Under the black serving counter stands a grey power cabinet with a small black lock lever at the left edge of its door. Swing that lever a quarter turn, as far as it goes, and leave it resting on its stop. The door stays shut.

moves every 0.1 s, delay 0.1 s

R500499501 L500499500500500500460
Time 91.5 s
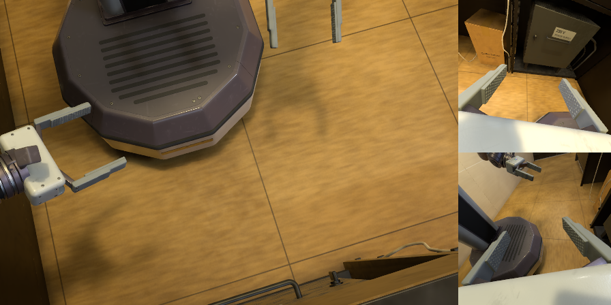C575 R450681307576540551557498418104e379591300 L535688352509541409401497488104e540603444

R500500500 L500496494501500500460
R501500500 L501490484502499500460
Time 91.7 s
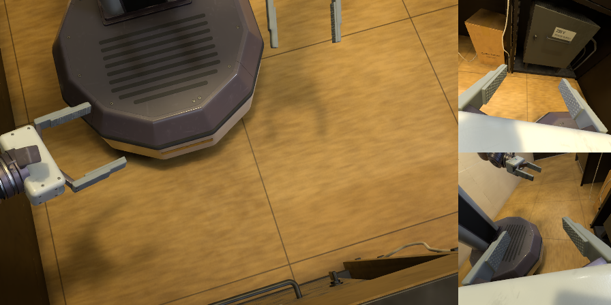C575 R450681307576540551557498418104e379591300 L535688351509541409401497488095e541603443

R502500500 L503482468504498500460
R503501499501499500500 L504474454506497501460
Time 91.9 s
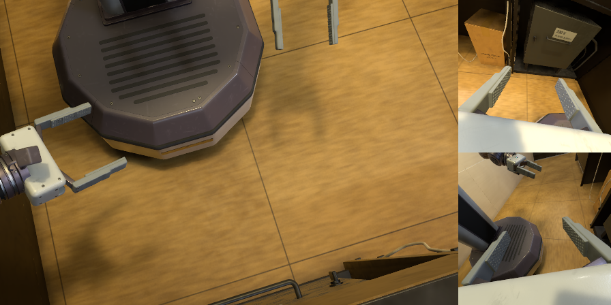C575 R450681307576540552557498418104e380591300 L535685346511543410401497487078e543603442

R503502498 L505468445507497501460
R504502498501499500500 L504467443507497501463
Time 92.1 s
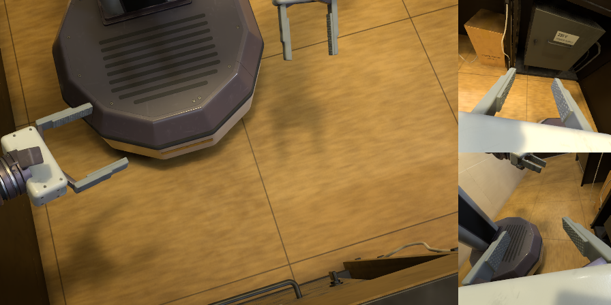C575 R451682307575540553558498418104e382592300 L536679335512547413401497485060e547603439

R505502499501499500500 L504467444507497501500
R506502499 L504467444507497501500
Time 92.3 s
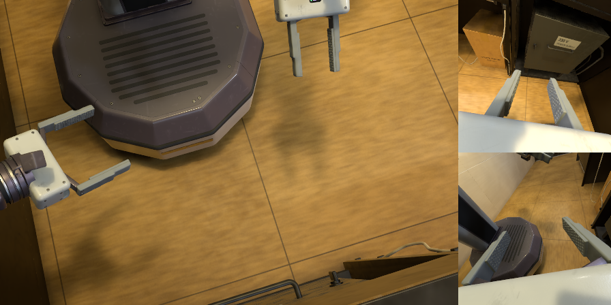C575 R452682306575539553558499419104e384592300 L537673324514551415402497482042e549604434

R505503498501499500500 L505467444507497501500
R505503498502499500500 L505467444507497500500
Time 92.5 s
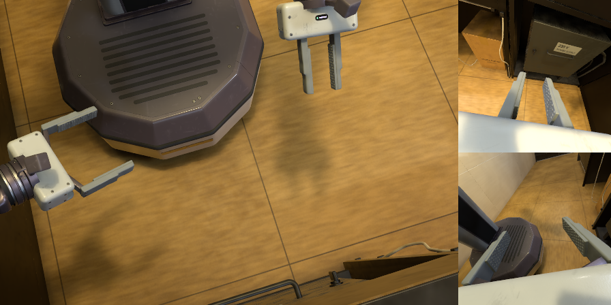C575 R453683306574539554559500419104e386593299 L538665311515556419402498480032e551607427

R505503498e513503499 L504467444507497500500
R506502498501499500500e511503499 L504467444507497501500
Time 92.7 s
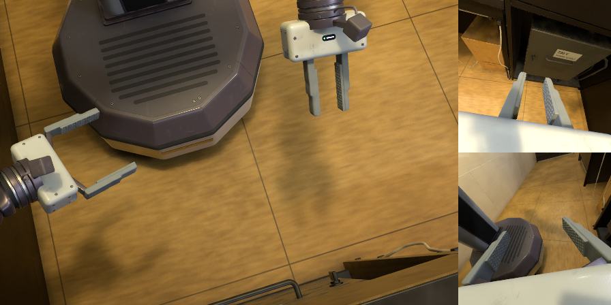C575 R454684305574538555559501419104e388594299 L539661303517559421402499478032e552610418

R505501499e510503500 L504469448507497501500
R505501498501499499500e510505501 L505472454506497501500
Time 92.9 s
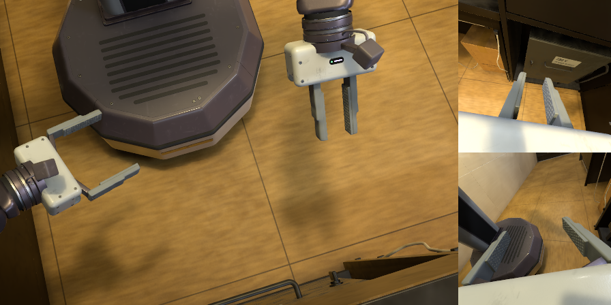C575 R455684305574538556560501420104e390594299 L540655292518563424403499476032e553612408

R503501499e508504502 L503478464505498500500
R501501500e506503501 L502483473504498500500
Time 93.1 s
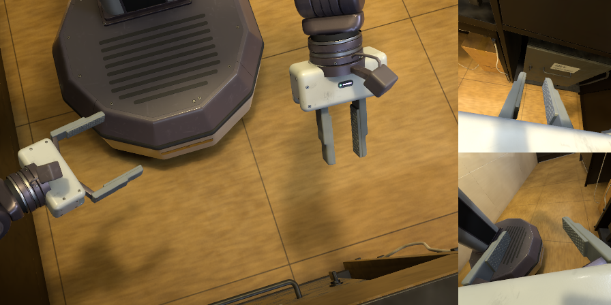C575 R456684304574537557561501420104e392595299 L540650284519565427403500474032e553613399

Re504502501 L500489484
hold
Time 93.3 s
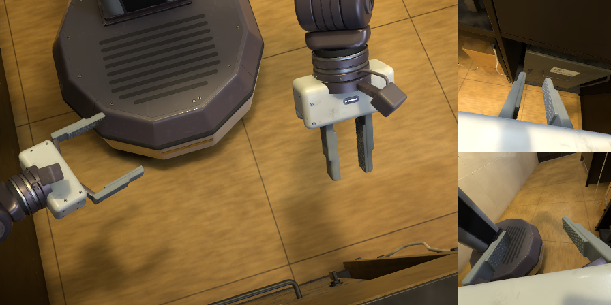C575 R456685304574537557560501420104e392595300 L541648280520567428404500473032e553613394

hold
hold
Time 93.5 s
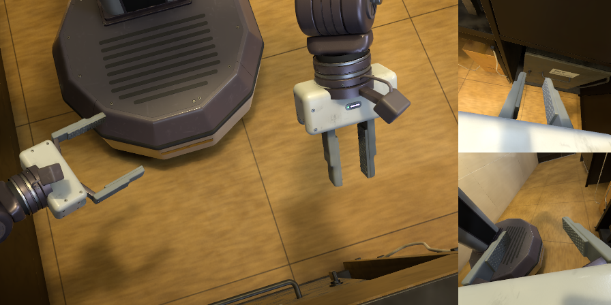C575 R456685304574537556560501420104e392596300 L541648280520567428404500473032e553613394

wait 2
R500498501
L499499501
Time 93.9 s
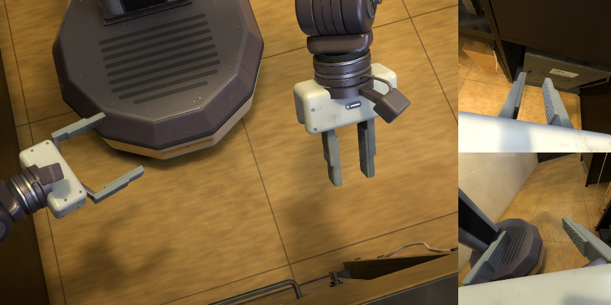C575 R456685304574537556560501420104e392596300 L541648280520567428404500473032e553613394

hold
hold
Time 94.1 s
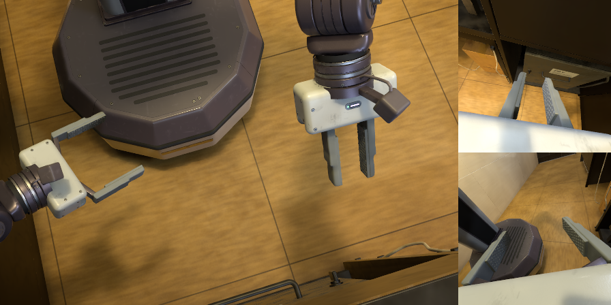C575 R456684304574537556560501420104e392595300 L540648280520567428404500473032e553613394

hold
R500501501 L500501501
R500504501e502505500 L500504501e498505499
R500509501e501510500 L500509501e498511499
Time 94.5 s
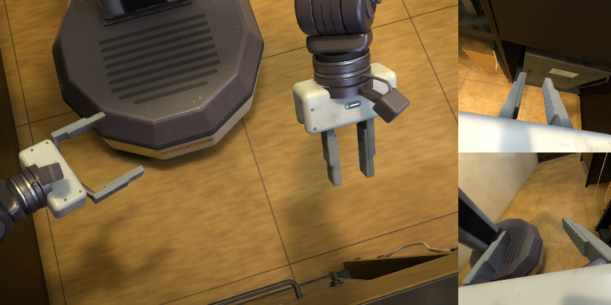C575 R456685304574537556560501420104e392596300 L540648280520567428404500473032e553614394

R500514501e500515499 L499514500e498517499
R500518500e501520500 L499518500e499521498
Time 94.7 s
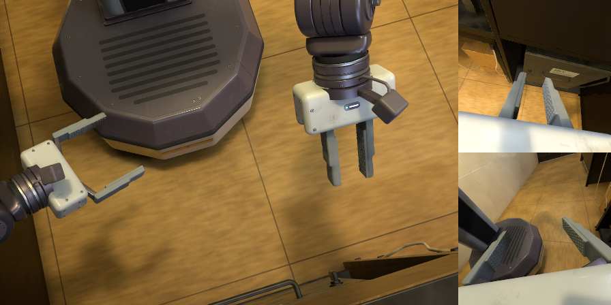C575 R456687305574537557560501420104e392599300 L541650280520567428404500473032e552617394

R500523501e503525501 L499523501e500523499
R500527501e506529503 L500527501e500524499
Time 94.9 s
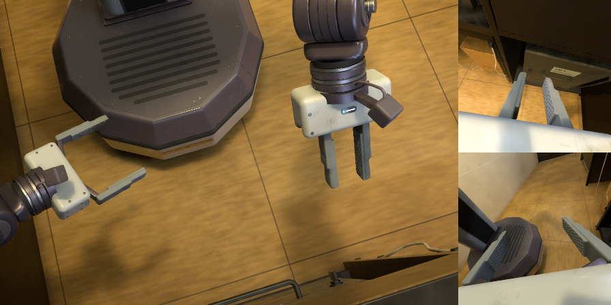C575 R456691304574537556560501420104e392603300 L540654280520567428404500473032e552621394

R500528501e507530504 L500528501e499524499
R499526500e505527502 L500526500e499524499
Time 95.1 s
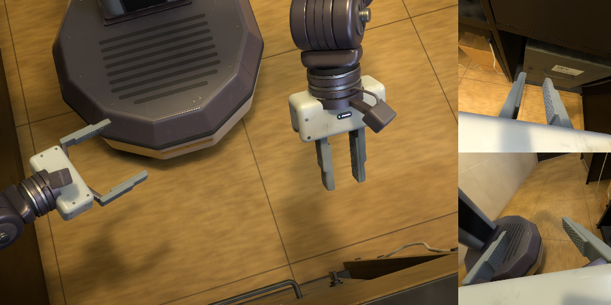C575 R456696305574537557560501420104e394609301 L540660280520567428404500474032e552626394

R499524501e503525501 L500524501e499524499
R500524501e502525501 L500524501e500524499
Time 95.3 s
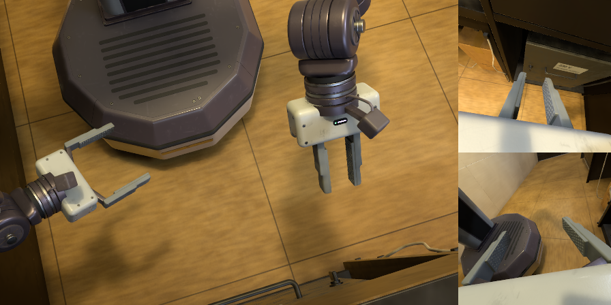C575 R456701304574537557560501420104e394614301 L540665280520567428404500474032e552630394

R500523501e500524500 L500523501e500524499
R500522501e501523500 L500522500e500524499
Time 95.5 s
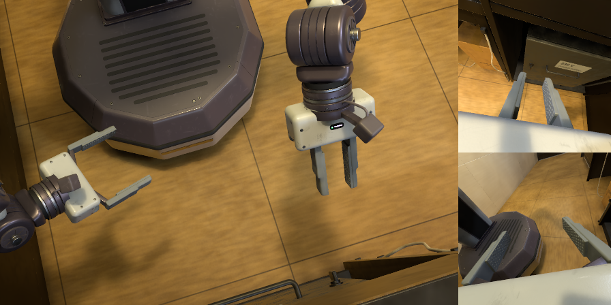C575 R456706305574537556560501420104e394618301 L540670280520567428404500473032e552635394

R500521500e500522499 L500521500e499524499
R500522500e501524500 L500522501e499524499
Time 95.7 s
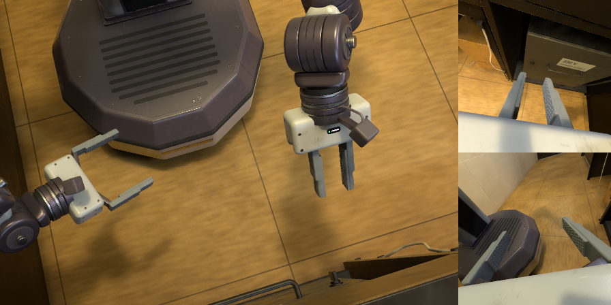C575 R456711305574537556560501420104e394623301 L540674280520567428404500473032e552639394

R500524500e502525501 L499523501e500524499
R500523501e501524500 L499523501e500524499
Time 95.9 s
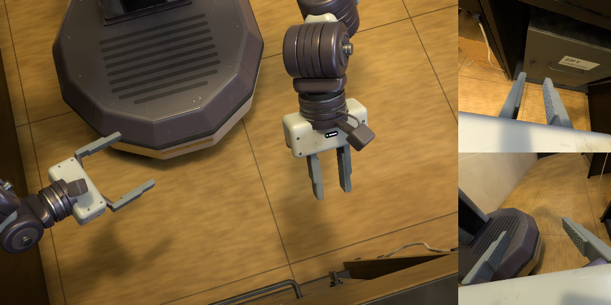C575 R456715304574537556560501420104e394627301 L540678280520567428404500473032e552644394

R500524502e501525500 L500524500e500524499
R500523500e501524500 L500523501e499524499
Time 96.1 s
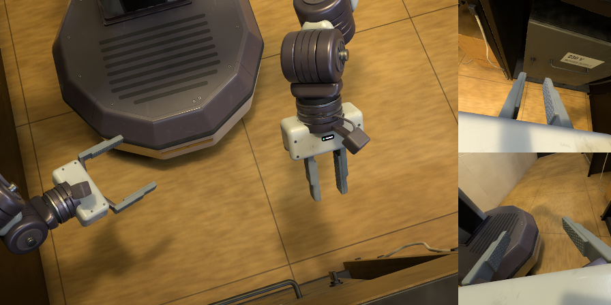C575 R456720305574537557560501420104e394632301 L540683280520567428404500473032e552649394

R499524500e503525501 L500524501e499524499
R499522501e501524500 L500522501e499524499
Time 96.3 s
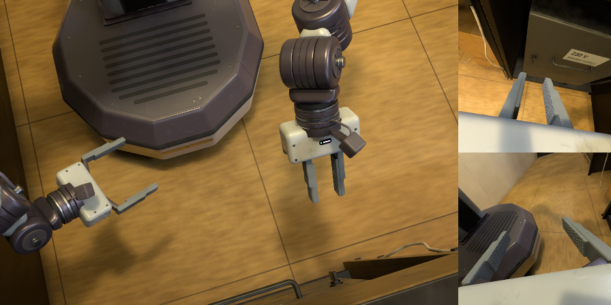C575 R456725304574537556560501420104e394637301 L540688280520567428404500473032e552653394

R500521501e500523499 L500522500e500524499
R500523501e501524500 L499522500e500524499
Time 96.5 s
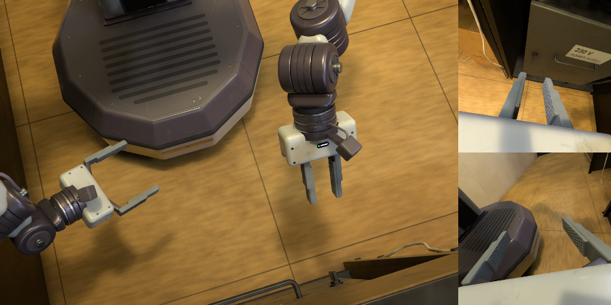C575 R456729305574537556560501420104e394641301 L541692280520567428404500473032e552658394

R500523500e501524500 L499522501e500524499
R500524500e502525501 L500524501e499524499
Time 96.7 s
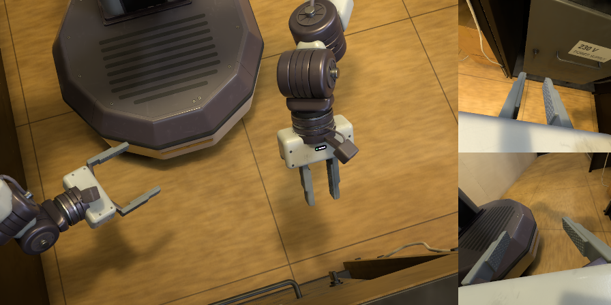C575 R456734305574537556560501420104e394646301 L540697280520567428404500473032e552662394

R500522500e501523500 L500523501e499524499
R500523501e502524501 L500524500e499524499
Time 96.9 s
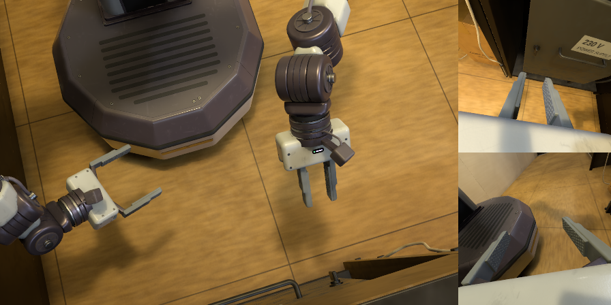C575 R456738304574537556560501420104e394650301 L540701280520567428404500473032e552667394

R500522501e500523500 L500522500e500523499
R500520501e499521499 L500520500e500523499
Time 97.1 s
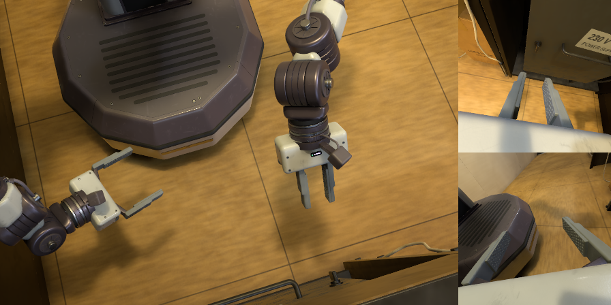C575 R456743305574537556560501420104e394655301 L540706280520567428404500473032e552671394

R500516500e495518496 L500516501e500523499
R500512500e495513496 L499512501e500519499
